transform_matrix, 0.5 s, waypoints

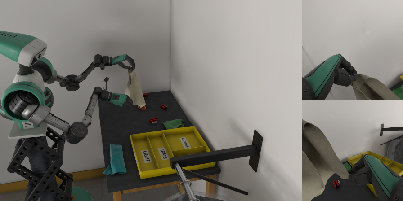R 565 69 217, 64 38 -67, 68 -69 25, 0, tips 14 41 125, 23 50 125, 4 49 125, -13 47 122, -28 49 109. L 605 175 407, 74 -7 -67, -66 8 -74, 0, tips 13 -36 125, 20 -50 125, 4 -51 125, -12 -47 122, -27 -49 109. Base. Camera 407 -1528 1069, 16 87 -47, 98 -19 -3
right matrix: 0.367 0.677 0.637 0.565 0.616 -0.691 0.379 0.069 0.697 0.253 -0.671 0.217; gripper: 0.000; thumb: 0.014 0.041 0.125; index: 0.023 0.050 0.125; middle: 0.004 0.049 0.125; ring: -0.013 0.047 0.122; little: -0.028 0.049 0.109
left matrix: -0.107 -0.663 0.741 0.605 -0.994 0.080 -0.072 0.175 -0.011 -0.745 -0.667 0.407; gripper: 0.000; thumb: 0.013 -0.036 0.125; index: 0.020 -0.050 0.125; middle: 0.004 -0.051 0.125; ring: -0.012 -0.047 0.122; little: -0.027 -0.049 0.109
base: 0.000 0.000 0.000

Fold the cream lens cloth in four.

right matrix: 0.271 0.766 0.583 0.551 0.804 -0.514 0.301 0.050 0.530 0.387 -0.755 0.244; thumb: 0.017 0.063 0.116; index: 0.020 0.038 0.120; middle: 0.004 0.044 0.122; little: -0.027 0.050 0.109
left matrix: -0.203 -0.676 0.708 0.584 -0.979 0.154 -0.134 0.200 -0.018 -0.720 -0.693 0.403; thumb: 0.016 -0.057 0.117; index: 0.019 -0.039 0.120; middle: 0.005 -0.046 0.123; little: -0.027 -0.050 0.109
